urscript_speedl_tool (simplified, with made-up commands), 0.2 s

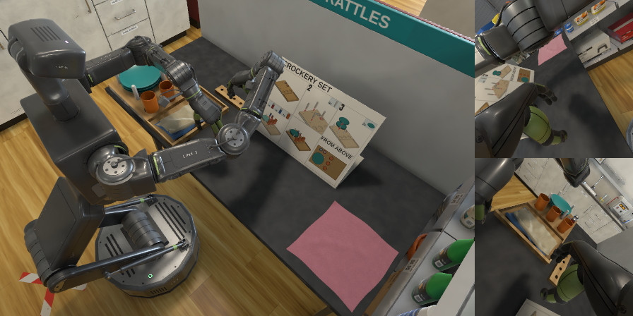R 12 805 832, -1 100 0, -83 0 56, 62, tips 15 8 124, 24 86 126, 6 86 125, -10 40 66, -21 39 60. L -102 806 670, 0 100 -1, -83 1 55, 62, tips 15 -8 124, 24 -85 125, 7 -85 126, -10 -40 66, -21 -39 59. Base. Camera 1753, 0 82 57, 100 0 0

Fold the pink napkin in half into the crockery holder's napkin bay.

right: speedl(in_tool([-0.002, 0.000, 0.001, 0.00, 0.00, 0.00]), a=5)
right: rq_move(90)
right: set_thumb([0.000, 0.000, 0.000])
right: set_index([0.000, 0.000, 0.000])
right: set_middle([0.000, 0.000, 0.000])
right: set_ring([0.000, 0.000, 0.000])
right: set_little([0.000, 0.000, 0.000])
left: speedl(in_tool([0.000, -0.001, 0.000, 0.00, 0.00, 0.00]), a=5)
left: rq_move(90)
left: set_thumb([0.000, 0.000, 0.000])
left: set_index([0.000, 0.000, 0.000])
left: set_middle([0.000, 0.000, 0.000])
left: set_ring([0.000, 0.000, 0.000])
left: set_little([0.000, 0.000, 0.000])
set_base([0.031, -0.187, -0.10])
